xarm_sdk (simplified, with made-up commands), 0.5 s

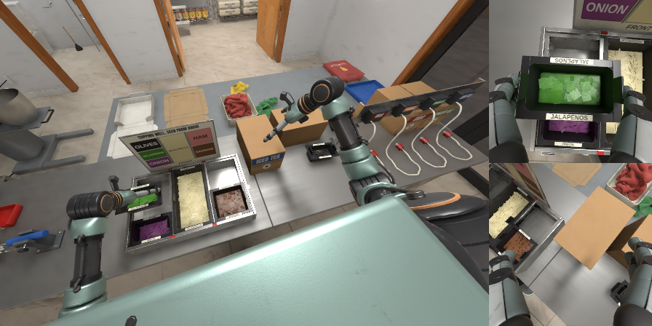R 551 -296 1220, 41 35 -84, 65 -76 0, 126, tips 0 -89 136, 12 88 137, -12 88 138. L 501 312 1066, 50 -1 -87, -2 -100 0, 126, tips 0 83 140, 12 -80 142, -12 -82 141. Base. Camera 122 -20 1689, 53 -18 -83, -31 -95 0
right.set_servo_cartesian([550.7, -295.8, 1220.3, -179.8, -32.8, 40.2])
right.set_gripper_position(850)
right.move_thumb(0.0, -89.5, 136.2)
right.move_index(11.5, 88.2, 137.3)
right.move_middle(-11.5, 88.0, 137.7)
left.set_servo_cartesian([501.3, 312.2, 1066.0, -179.9, -29.7, -1.3])
left.set_gripper_position(850)
left.move_thumb(0.0, 82.9, 140.1)
left.move_index(11.5, -80.1, 142.2)
left.move_middle(-11.5, -81.7, 140.8)
base.move(0.0, 0.0, 0.0)

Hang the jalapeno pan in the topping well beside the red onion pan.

right.set_servo_cartesian([550.0, -297.9, 1220.1, -179.7, -32.9, 40.1])
right.move_thumb(0.0, -89.7, 136.1)
right.move_index(11.5, 87.5, 138.0)
right.move_middle(-11.5, 87.8, 137.9)
left.set_servo_cartesian([500.9, 302.6, 1055.7, -179.9, -31.0, -2.7])
left.move_thumb(0.0, 62.3, 147.6)
left.move_index(11.5, -61.8, 148.7)
left.move_middle(-11.5, -64.9, 147.3)
base.move(0.0, -0.3, 0.0)
